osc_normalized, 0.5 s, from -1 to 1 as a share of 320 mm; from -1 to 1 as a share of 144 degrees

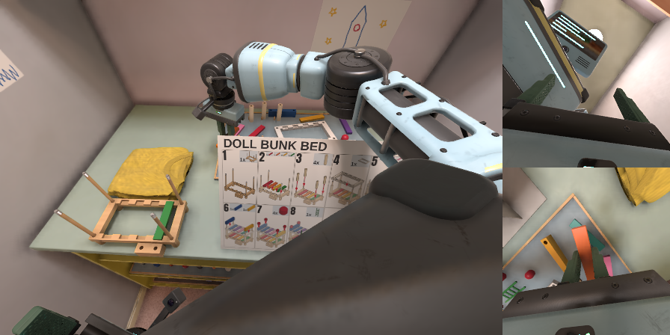R 633 -221 112, 0 0 -100, 85 53 0, 21. L 225 92 306, 0 -20 98, 77 63 13, 110. Base. Head -30 50. Camera 161 -39 548, 56 -32 -76, -50 -87 0

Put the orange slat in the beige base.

[0.000, 0.000, 0.000, 0.000, 0.000, 0.000, 1.00, 0.000, 0.000, 0.000, 0.000, 0.000, 0.000, -1.00, -0.005, -0.019, 0.022, 0.000, 0.000]
